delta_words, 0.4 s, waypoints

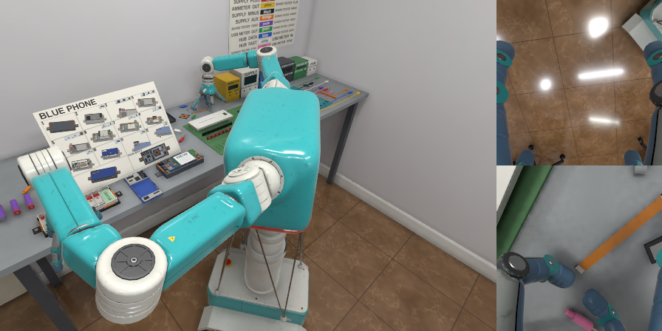R -170 704 1391, -1 100 0, -51 -1 86, 14, tips 0 -14 111, 92 0 112, 0 14 111, -96 0 108. L -360 574 425, 0 100 0, 19 0 98, 126, tips 0 73 123, 73 0 123, 0 -73 123, -73 0 123. Base. Camera 729, 3 62 79, 100 -6 0

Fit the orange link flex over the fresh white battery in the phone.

R left 1 down 24 away 1 tipaway 0 open 1t500500500i504500496m500500500r500500500 L right 0 B500500500
